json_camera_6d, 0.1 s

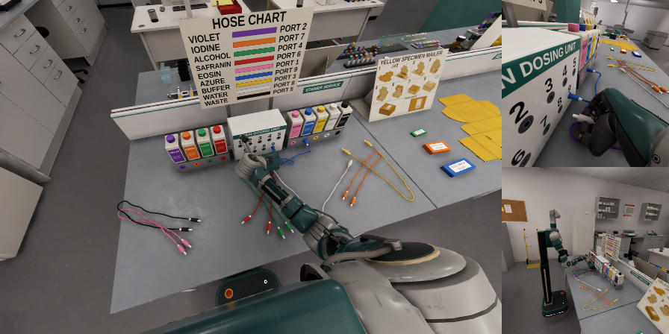R 76 -33 819, -5 7 100, 95 -29 7, 2, tips 17 34 106, 18 57 107, 6 45 63, -10 43 56, -22 42 50. Base. Head -15 56. Camera 1512, 0 -56 -83
{"arm": {"position": [0.076, -0.033, 0.819], "rotation": [-0.293, -0.955, 0.055, 0.955, -0.289, 0.067], "gripper": 0.002, "thumb": [0.017, 0.034, 0.106], "index": [0.018, 0.057, 0.107], "middle": [0.006, 0.045, 0.063], "ring": [-0.010, 0.043, 0.056], "little": [-0.022, 0.042, 0.050]}, "base": [0.000, 0.000, 0.000], "head": [-0.262, 0.978]}

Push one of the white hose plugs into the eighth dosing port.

{"arm": {"position": [0.073, -0.043, 0.825], "rotation": [-0.271, -0.961, 0.060, 0.962, -0.268, 0.054], "gripper": 0.000, "thumb": [0.018, 0.041, 0.103], "index": [0.019, 0.050, 0.103], "middle": [0.006, 0.045, 0.063], "ring": [-0.010, 0.043, 0.055], "little": [-0.022, 0.042, 0.050]}, "base": [0.000, 0.000, 0.000], "head": [-0.262, 0.978]}
